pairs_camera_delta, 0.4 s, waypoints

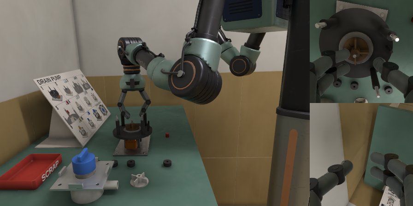R 181 -269 1197, -36 73 58, 10 64 -76, 24, tips 0 -21 145, 12 20 146, -12 20 146. L -75 38 763, 3 97 25, 100 -5 6, 32, tips 0 26 145, 12 -24 147, -12 -24 147. Base. Camera 349, -3 -97 -24

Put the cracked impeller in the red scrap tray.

R: position x=+0 y=+0 z=+0 thumb thumb_x=+0 thumb_y=-1 thumb_z=+0 index index_x=+0 index_y=+0 index_z=+0 middle middle_x=+0 middle_y=+0 middle_z=+0 | L: position x=+1 y=+35 z=+9 rotation rx=-0.2 ry=-1.6 rz=-0.3 grip=+1 thumb thumb_x=+0 thumb_y=+0 thumb_z=+0 index index_x=+0 index_y=-1 index_z=+0 middle middle_x=+0 middle_y=+0 middle_z=+0 | base forward=+0 left=+0 turn_left=+0.0
